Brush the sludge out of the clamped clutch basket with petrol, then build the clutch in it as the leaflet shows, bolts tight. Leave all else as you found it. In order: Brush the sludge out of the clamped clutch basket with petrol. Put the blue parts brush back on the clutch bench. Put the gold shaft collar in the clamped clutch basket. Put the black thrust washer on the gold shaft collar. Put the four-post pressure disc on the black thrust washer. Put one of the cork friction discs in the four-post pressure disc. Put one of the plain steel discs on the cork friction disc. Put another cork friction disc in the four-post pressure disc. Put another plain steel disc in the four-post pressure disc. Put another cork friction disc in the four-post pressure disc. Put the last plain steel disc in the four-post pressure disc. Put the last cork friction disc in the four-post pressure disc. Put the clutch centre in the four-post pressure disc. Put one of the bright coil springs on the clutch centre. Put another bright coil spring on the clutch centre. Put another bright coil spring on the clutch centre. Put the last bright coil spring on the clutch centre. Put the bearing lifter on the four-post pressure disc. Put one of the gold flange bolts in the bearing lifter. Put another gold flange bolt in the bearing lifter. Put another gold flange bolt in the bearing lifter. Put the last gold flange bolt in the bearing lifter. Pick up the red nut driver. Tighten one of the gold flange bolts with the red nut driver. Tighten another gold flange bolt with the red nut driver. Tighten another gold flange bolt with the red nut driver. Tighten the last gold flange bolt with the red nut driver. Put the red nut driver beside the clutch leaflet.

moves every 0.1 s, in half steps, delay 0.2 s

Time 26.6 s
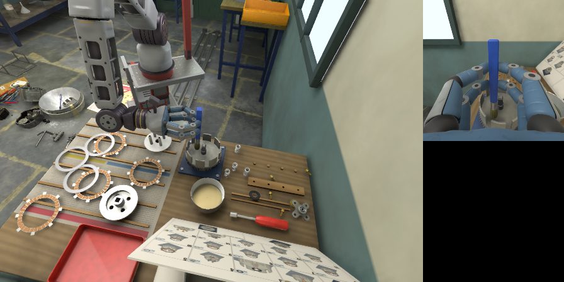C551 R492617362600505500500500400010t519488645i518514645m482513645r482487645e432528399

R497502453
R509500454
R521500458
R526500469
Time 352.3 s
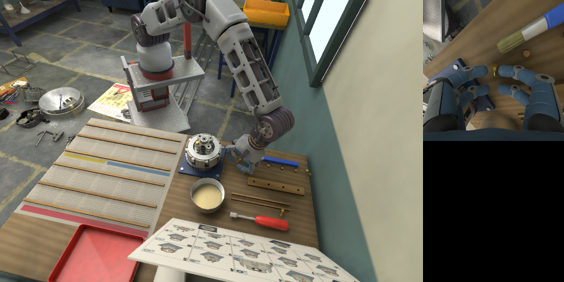C551 R530656354477596515573528438015t519484630i518516630m482515630r482485630e495547406

R501486504432490516500
R502492506443492513500
R501500504459494508500
R500504500476496505500
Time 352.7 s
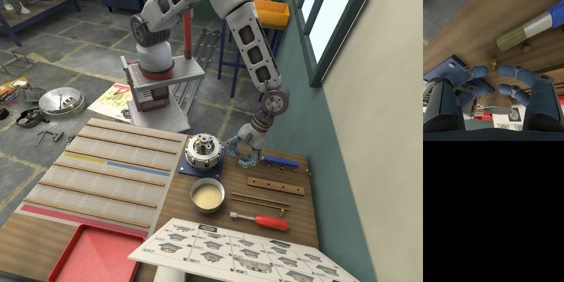C551 R530653353468591474575508435015t519484630i518516630m482516630r482484630e498536418

R502502501490498503500
hold
R500500500
hold
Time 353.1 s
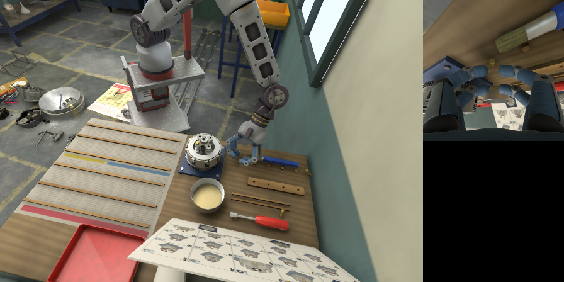C551 R530653353466585460577500436015t519484630i518516630m482516630r482484630e501534423

hold
hold
R496512499503504495500
R493522498506506492500
R495526497507504494500
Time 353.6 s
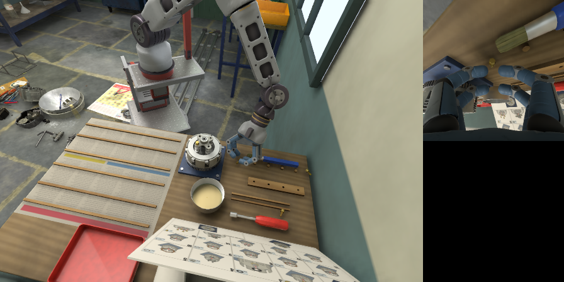C551 R530653353466585460576500435015t519484630i518516630m482516630r482484630e501534423

R498522499
R500512500
R500504500
Ri500501500
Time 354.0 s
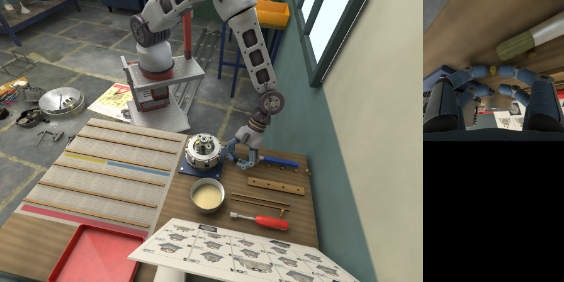C551 R529658353468588464575500433015t519484630i518516630m482516630r482484630e500536420

Rt499499501
Rt500501501i500499500m500499500r500501500
Rt500504501i500496501m500495501r500504501
hold
Rt500504500i500496500m500495500r500505500
Rt500503500i500495500m500494499r500505499
Rt500498500i500501500m500494499r500505499
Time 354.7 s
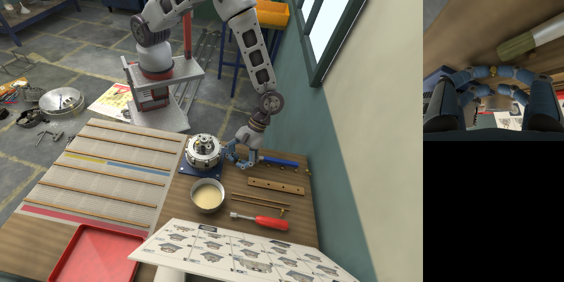C551 R529658353468588464575500433010t519488630i518513630m482513631r482487631e500536420

Ri500501500m500495500r500505500
Ri500501500m500496500r500505500
Rt500500501i500499500m500499500r500500499
Rt500503500i500496499m500497498r500502498
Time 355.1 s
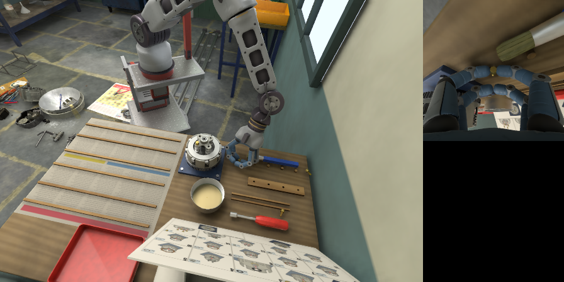C551 R529658353468588464575499433009t519488630i518513630m482507631r482492630e500536420

R500500500m500497497
R500492500t500503499r500503498
R500484500r500503499
R500480500
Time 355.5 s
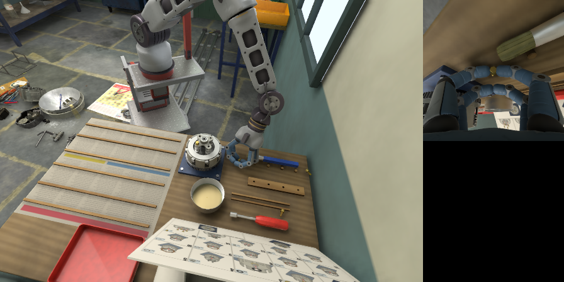C551 R529658353468588464575500433007t519488630i518512630m482506630r482492630e500536420

R500480500
R500486500i500496498
hold
hold
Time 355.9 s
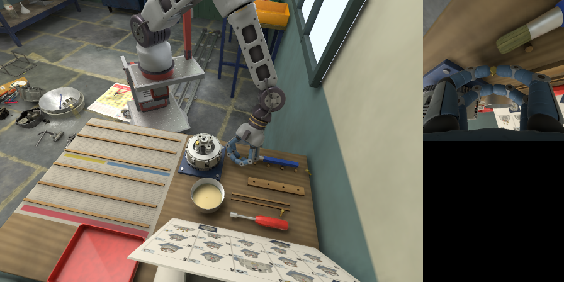C551 R529655353468588464575499434007t519489630i518512631m482506630r482493630e499534421

R498492501505486509500
R496482501510470520500
R493472504516454527500
R487468506522444531500
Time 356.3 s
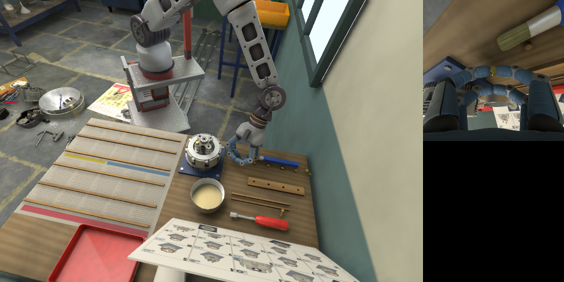C551 R528653353467587464577502436007t519489630i518512630m482506630r482493630e499533421

R483464505523442535500
R481466506525442536500m500497499
R479466508527440536500i500495498m500496498r500504498
R478468509527440536500t500503499i500494497m500495498
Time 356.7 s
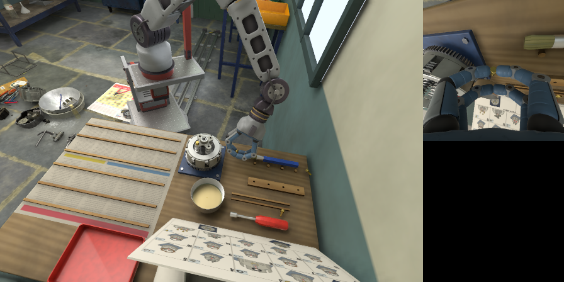C551 R526647354462585463592528472007t519489630i518512630m482506630r482493630e498530424

R476470509528442538500r500505497
R475470507528442538500t500504498i500494497m500494497
R475470507530442537500
R474470510532444538500i500493497r500506498
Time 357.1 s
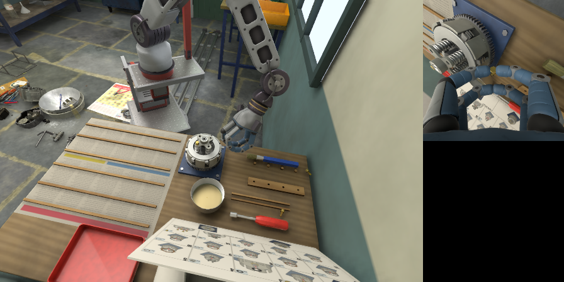C551 R521640355457582462585551515007t519489630i518511630m482505630r482493630e496526427

R474474510532446538500r500506497
R476476509534446538500
R476476509534446538500
R476478509534446538500
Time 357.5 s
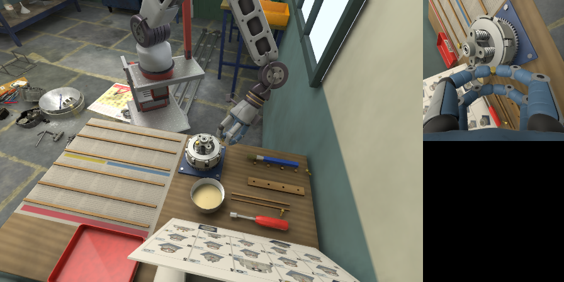C551 R515633358451578461547562563006t519489630i518511631m482505630r482493630e493522429

R478482509536446537500
R478484509538448539500
R479488506538450539500
R481494506538450539500
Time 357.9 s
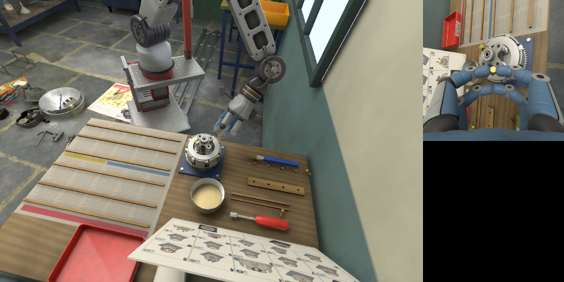C551 R510628360446574460500548588006t519489630i518511631m482505630r482493630e491520431

R483500507538452539500
R487508506535456535500
R492518502526468526500
R498522501517482514500
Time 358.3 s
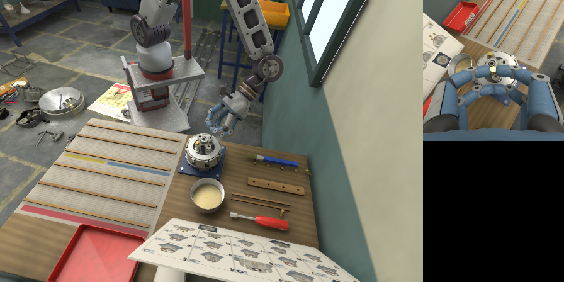C551 R505626361440569459457515589006t519489630i518511631m482505630r482493630e491519432

R500516500508492506500i500494497r500505498
R500508500t500502499i500496498m500497499r500503499
hold
hold
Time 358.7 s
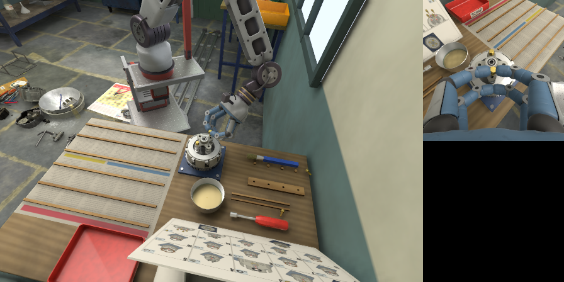C551 R504630361438567459442497582006t519489630i518511631m482505630r482493630e493522430

hold
hold
hold
R502506499506500505500
R504510499508500506500
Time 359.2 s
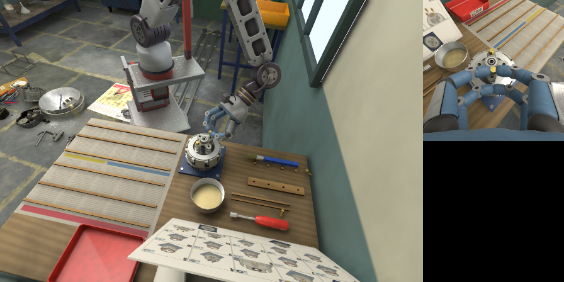C551 R504630361438567459442496581006t519489630i518511631m482505631r482493630e493522430

R503512497506500505500
R499508498
hold
R498502501
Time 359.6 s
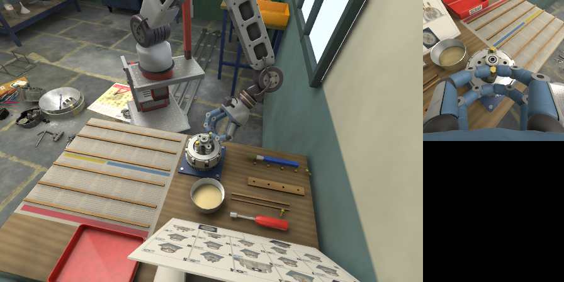C551 R505632361436566461442491581006t519489630i518511631m482505631r482493630e495524429

hold
hold
hold
R500504500
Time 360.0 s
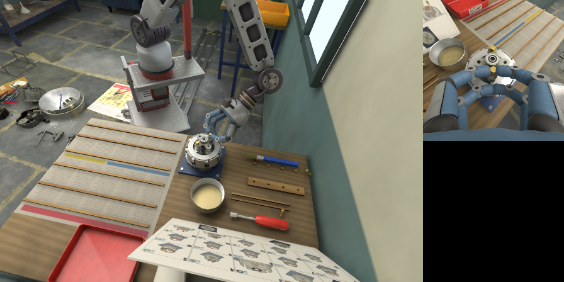C551 R504633361436566461442491581006t519489630i518511631m482505631r482493630e495524428

R500506500
hold
R500502500
hold
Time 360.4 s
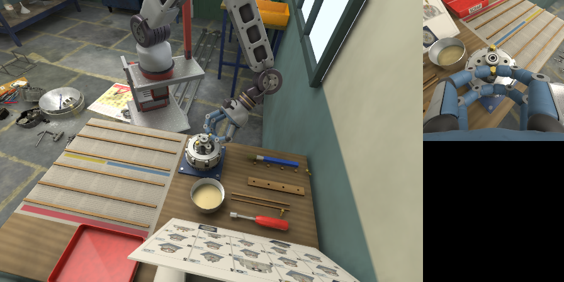C551 R504634361436566461442491581006t519489630i518511631m482505631r482493630e495525428

hold
hold
R500502500
R500504500
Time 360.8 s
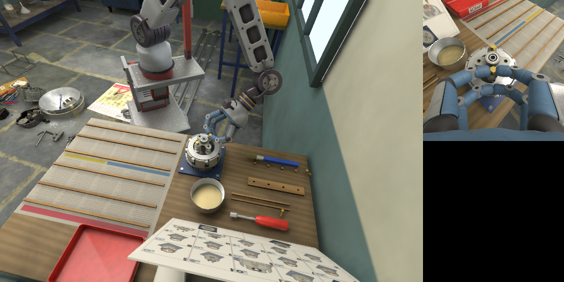C551 R504634361436566461442491581006t519489630i518511631m482505631r482493630e495525428

hold
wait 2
Rt500501499i500498499m500498499r500501499
Rt500500499i500499500m500499500r500501500
Rt500499500i500501500m500501500r500499500
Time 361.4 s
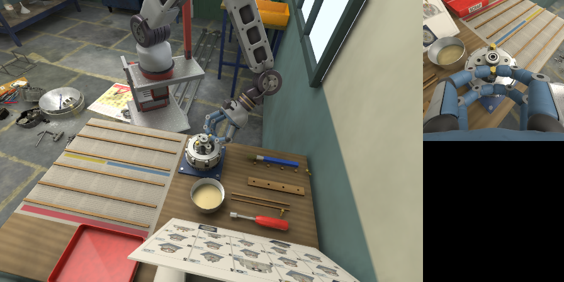C551 R504634361436566461442491581006t519489630i518511631m482505631r482493630e495525428

hold
Rt500499500i500502499m500501499r500499499
Rt500498500i500502500m500502500r500499500
Rt500495500i500504500m500504500r500496500
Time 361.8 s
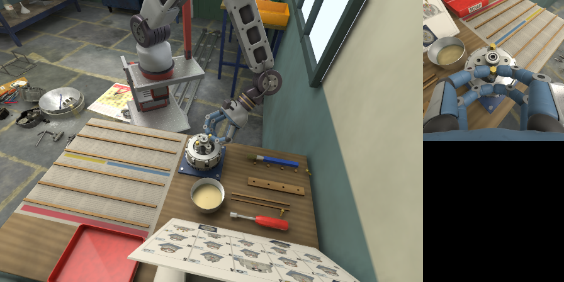C551 R504634361436566461442491581009t519487630i518512631m482507631r482492631e495525428

Rt500497500m500505500r500495500
Rt500499500i500502500m500507500r500494500
Rt500501500i500499500r500496500
R502494501i500499500
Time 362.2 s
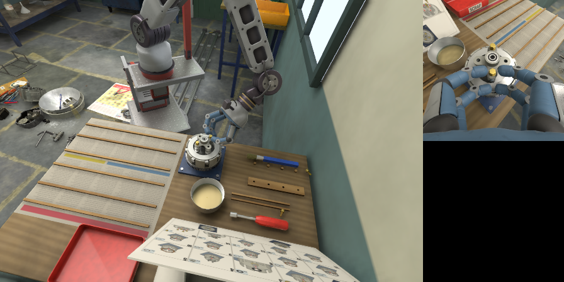C551 R504634361436566461442491581016t519483631i518516631m482510631r482488630e495525428

R505484503t500501500
R505478503
R505478503
R505482503
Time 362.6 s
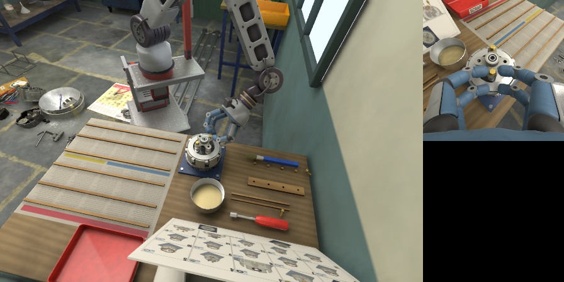C551 R505632361436566461442491581014t519485631i518515631m482515631r482485631e495524429

R502490501
hold
hold
hold
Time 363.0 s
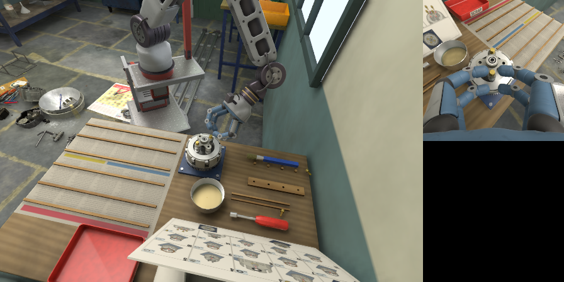C551 R506629362436566461442491581014t519485630i518515631m482515631r482485631e494523430

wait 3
R503486497494506493500t500499500i500501500m500501500r500499500
R507476494485512486500
R518480482471524473500
R530492468460534464500
R541500455457540459500
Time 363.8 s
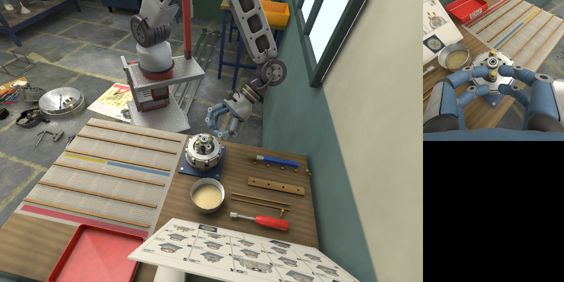C551 R506626361438568461446499584015t519484630i518515631m482515631r482484631e493521431

R551508445458540456500
R556514442460540456500
R557516439460542456500
R561522436461542453500
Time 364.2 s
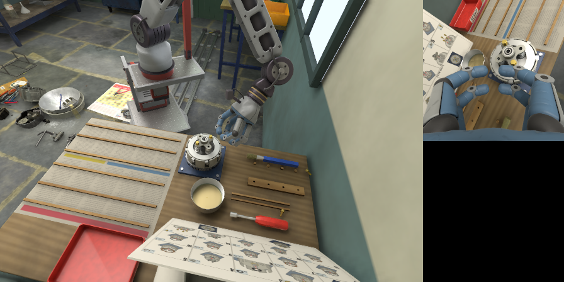C551 R514626353445571456471533590016t519484631i518516631m482516631r482484631e494523429

R562526434463542452500
R564526433465542452500
R564530433466542449500
R562530434468542449500
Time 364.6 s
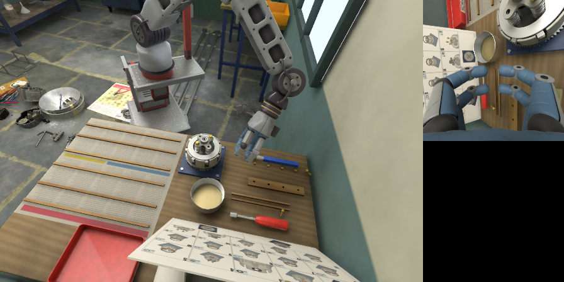C551 R528631338457575450521563575016t519484631i518516631m482516631r482484631e498532422

R562532434470542448500
R561534436472544448500
R559536439473544445500
R558536441475544445500
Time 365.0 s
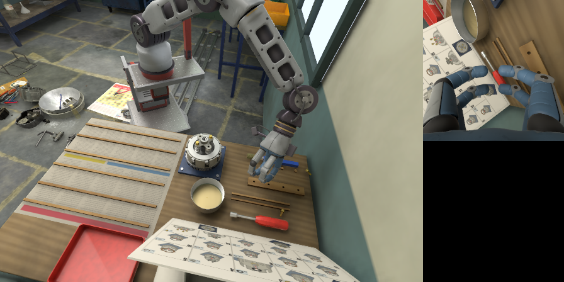C551 R541636325466576445560563550016t519484631i518516631m482516631r482484631e503544415

R553536445477542444500
R545538454480542445500
R537536462483540449500
R524532476486530458500
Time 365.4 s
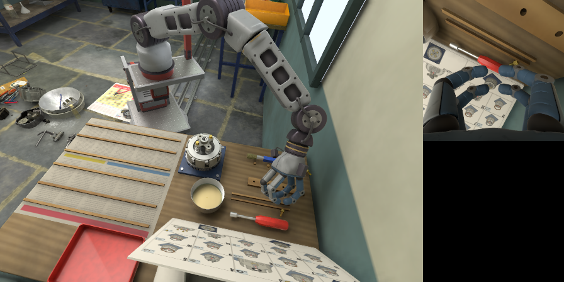C551 R555645310479576439594533509016t519484631i518516631m482516631r482484631e507559409

R509522489490518472500
R503512495495510485500
hold
R500502500
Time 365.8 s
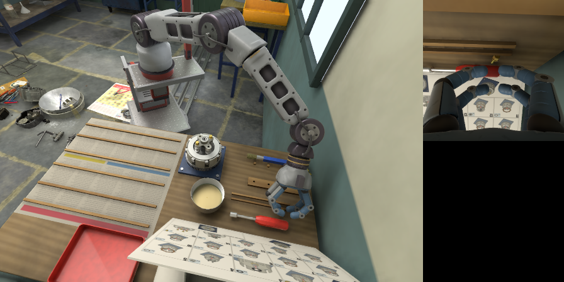C551 R561652304487575435599503485016t519484631i518516631m482516631r482484631e508567406

R500500500500500500500
hold
hold
hold
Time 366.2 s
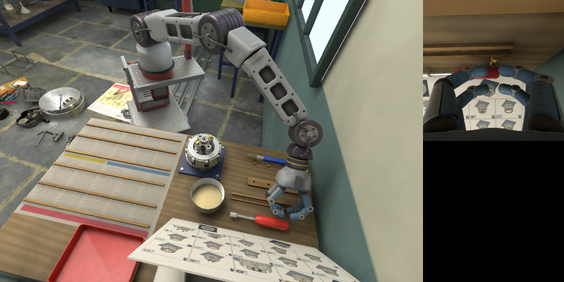C551 R561652304488575435598501483016t519484631i518516631m482516631r482484631e508567406

R497506497490500501500t500501500i500498499m500498499r500502499
R494514495482500501500t500504499i500495498m500495498r500505498
R497522497486500502500t500501499i500499499m500498499r500501499
R499522498t500501500i500500501m500500501r500500501
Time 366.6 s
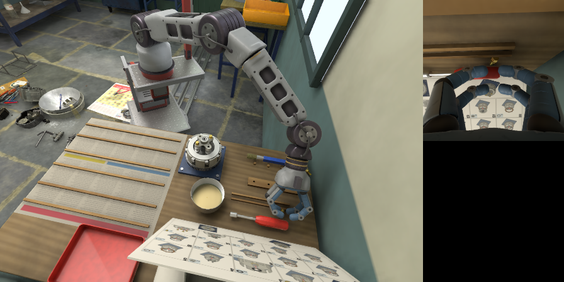C551 R561653303488571431598500483015t519484630i518515630m482515631r482485630e509567406

R499514498498500501500t500499501m500502501
Ri500501501r500499501
hold
hold
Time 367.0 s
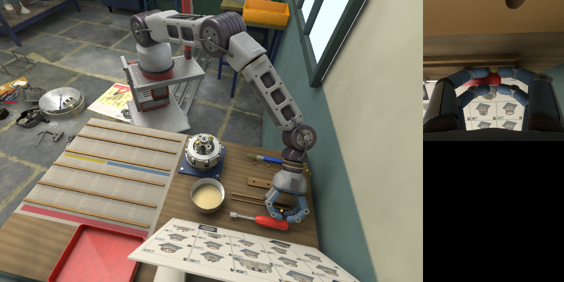C551 R560657303487568428598500483012t519486630i518514630m482514631r482486630e510570406

Rt500503500i500497500m500496500r500504500
Rt500505500i500495500m500495500r500505500
Rm500495500r500505500
Rt500499500i500498500m500495500r500505500
Ri500501500m500495500r500505500
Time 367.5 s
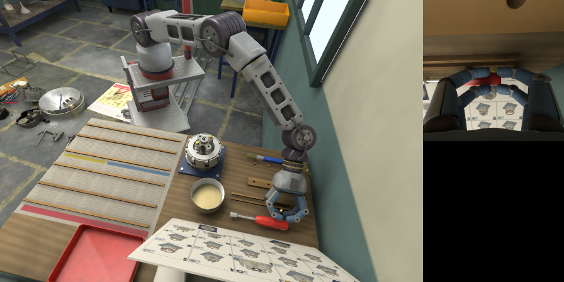C551 R560656303487568428598500483007t519489631i518512631m482511631r482489631e509569406

Ri500501500m500495500r500505500
Rt500502499i500497498m500498498r500502498
Rt500504499i500494498m500497497r500503497
hold
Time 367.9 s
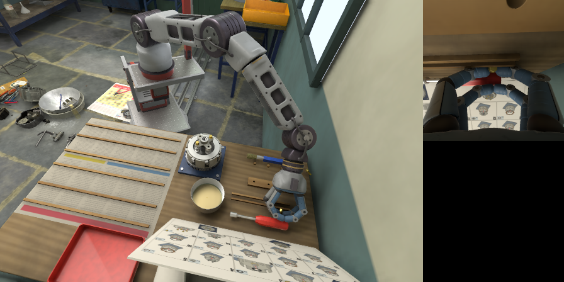C551 R560657303487568428598500483008t519488630i518512631m482507631r482493631e509569406

hold
R502496499
R502488501t500502499m500497499r500503499
R501480502
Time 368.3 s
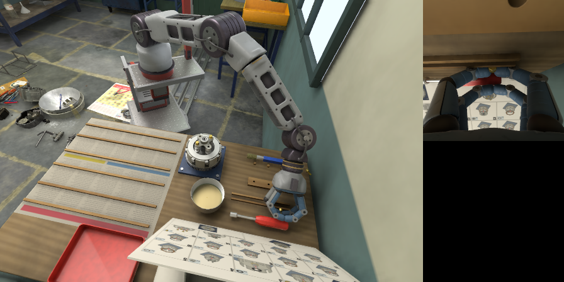C551 R560657302487568428598500483002t519490630i518508630m482506630r482494630e509570406

R500476500i500498499r500502499
R500482500t500501500r500503499
R500492500
Ri500499500
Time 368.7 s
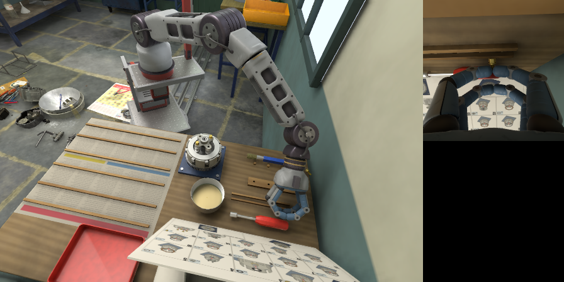C551 R560653303487568428598500483000t519491629i518507629m482506630r482494630e509567407

Rt500501500
hold
Ri500498499m500496498r500504498
Rt500501499
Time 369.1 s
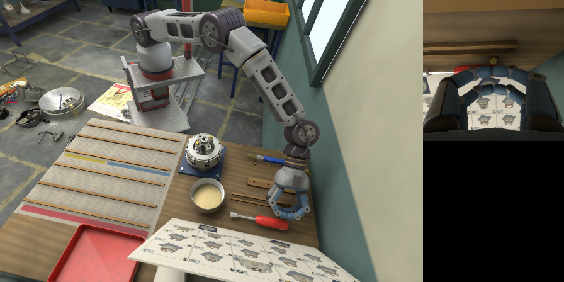C551 R560652303487568428598500483000t519492630i518506629m482506630r482494630e509567407

Ri500497499
Rr500504498
Rt500499500i500500499m500498499r500502499
Rt500496501i500505501m500504500r500496500
Rt500493501i500509501m500509500r500490500
Rt500493501i500510501m500509500
Ri500507501r500493501
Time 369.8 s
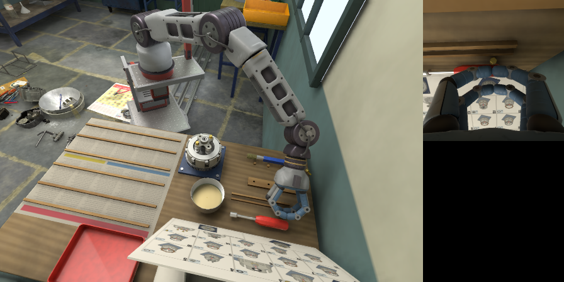C551 R560652303487568428598500483000t519491630i518506629m482507630r482493630e509567407

hold
hold
hold
hold
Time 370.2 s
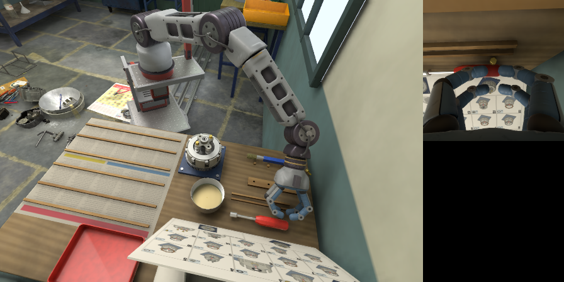C551 R560652303487568428598500483016t519484631i518516631m482516630r482484631e509567407

hold
R499506498496504501500
R499512496490508501500
R499520496492506500500
R499520498496502501500
R500518500
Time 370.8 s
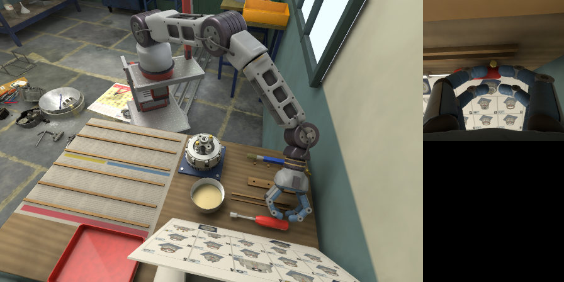C551 R560654302484565426598500479016t519484631i518516631m482516630r482484631e510569407

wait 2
R500502500t500502500i500499500m500499500r500501500
Rt500506500i500496500m500496500r500505500
Ri500495500
Ri500495500m500495500r500505500
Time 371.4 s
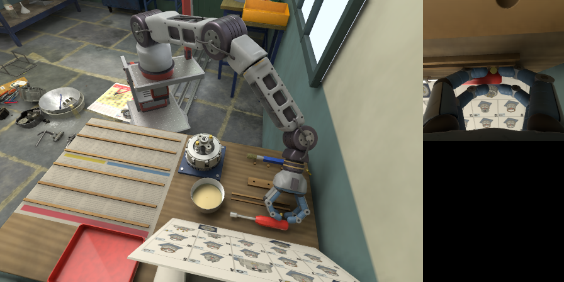C551 R560656302484564425598500479016t518484630i518516631m482516630r482484631e511572407

Rt500500501i500498500m500495500r500505499
Rt500498500i500501500m500495500r500505500
Ri500501500m500495500r500505500
Rm500495500r500505500
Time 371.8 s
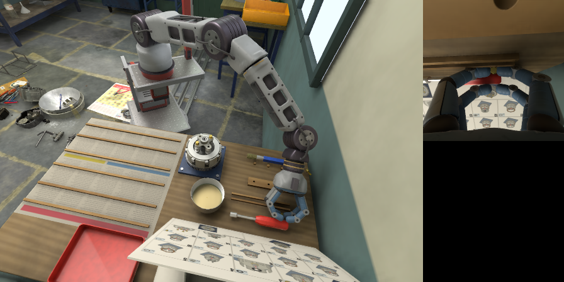C551 R560656302484564425598500479008t518489631i518513631m482511630r482490631e511572407

Rt500501500i500498499m500499499r500501499
Rt500503499i500495498m500497498r500503497
hold
R500494500r500503498
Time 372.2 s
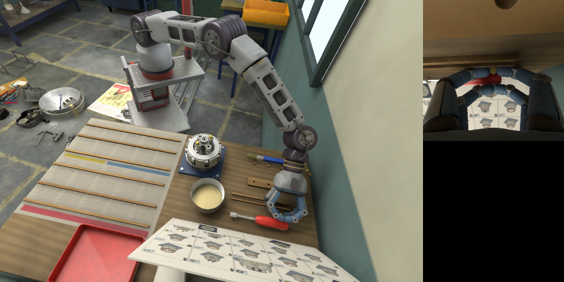C551 R560656302484564425598500479010t518488630i518513630m482507631r482494631e511572407

R501486502
R501482504i500497499m500498499r500502499
R501482504
R501488502
